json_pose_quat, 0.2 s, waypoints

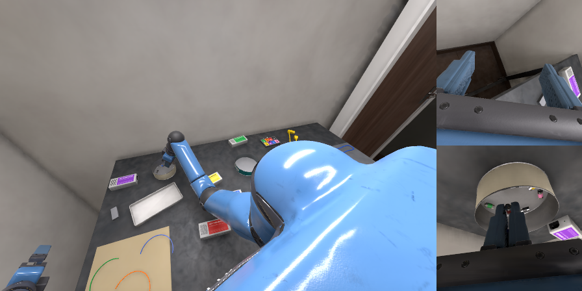R 679 -263 63, 36 21 -91, -49 87 1, 8. L 549 263 129, 81 8 -58, 40 -79 45, 94. Base. Head -46 41. Camera 89 -61 694, 52 -54 -66, -72 -69 0
{"right": {"position": [0.679, -0.263, 0.063], "rotation": [0.203, -0.245, 0.946, 0.059], "gripper": 0.008}, "left": {"position": [0.549, 0.263, 0.129], "rotation": [0.111, 0.836, 0.300, 0.446], "gripper": 0.094}, "base": [0.000, 0.000, 0.000], "head": [-0.808, 0.722]}

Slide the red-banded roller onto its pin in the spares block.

{"right": {"position": [0.665, -0.303, 0.088], "rotation": [0.190, -0.138, 0.969, 0.070], "gripper": 0.000}, "left": {"position": [0.549, 0.263, 0.130]}, "head": [-0.807, 0.722]}
